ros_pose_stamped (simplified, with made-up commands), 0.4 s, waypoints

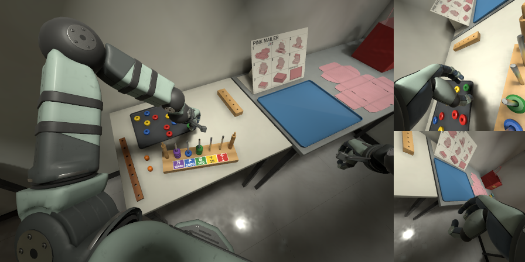R 478 -309 236, 0 0 -100, 99 -14 0, 9, tips 15 24 91, 15 55 91, 5 37 62, -9 34 55. L 518 187 139, 0 0 -100, -100 -1 0, 38, tips 12 -14 105, 20 -65 105, 5 -65 106, -8 -34 55. Base. Head 21 54. Camera 123 25 693, 54 20 -81, 35 -94 0
right_pose: {position: {x: 0.4785, y: -0.3095, z: 0.2364}, orientation: {x: -0.756, y: -0.655, z: -0.002, w: 0.002}}
right_gripper: {position: 0.0092}
right_thumb: {thumb_x: 0.0147, thumb_y: 0.0241, thumb_z: 0.0907}
right_index: {index_x: 0.0150, index_y: 0.0550, index_z: 0.0913}
right_middle: {middle_x: 0.0054, middle_y: 0.0367, middle_z: 0.0620}
right_ring: {ring_x: -0.0086, ring_y: 0.0341, ring_z: 0.0553}
left_pose: {position: {x: 0.5183, y: 0.1869, z: 0.1388}, orientation: {x: 0.712, y: -0.702, z: -0.002, w: 0.000}}
left_gripper: {position: 0.0383}
left_thumb: {thumb_x: 0.0125, thumb_y: -0.0141, thumb_z: 0.1045}
left_index: {index_x: 0.0204, index_y: -0.0650, index_z: 0.1049}
left_middle: {middle_x: 0.0051, middle_y: -0.0649, middle_z: 0.1058}
left_ring: {ring_x: -0.0081, ring_y: -0.0342, ring_z: 0.0551}
base: {forward: 0.0000, left: 0.0000, turn_left: 0.000}
head: {pan: 0.359, tilt: 0.949}

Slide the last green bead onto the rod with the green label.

right_pose: {position: {x: 0.4775, y: -0.3096, z: 0.2367}, orientation: {x: -0.756, y: -0.655, z: -0.002, w: 0.002}}
right_gripper: {position: 0.0098}
right_thumb: {thumb_x: 0.0143, thumb_y: 0.0239, thumb_z: 0.0907}
right_index: {index_x: 0.0150, index_y: 0.0551, index_z: 0.0913}
right_middle: {middle_x: 0.0054, middle_y: 0.0370, middle_z: 0.0612}
right_ring: {ring_x: -0.0086, ring_y: 0.0341, ring_z: 0.0554}
left_pose: {position: {x: 0.5913, y: 0.2438, z: 0.0470}, orientation: {x: 0.712, y: -0.702, z: 0.000, w: -0.002}}
left_gripper: {position: 0.0384}
left_thumb: {thumb_x: 0.0125, thumb_y: -0.0135, thumb_z: 0.1045}
left_middle: {middle_x: 0.0050, middle_y: -0.0647, middle_z: 0.1057}
left_ring: {ring_x: -0.0081, ring_y: -0.0340, ring_z: 0.0545}
base: {forward: 0.0000, left: 0.0002, turn_left: 0.000}
head: {pan: 0.357, tilt: 0.948}
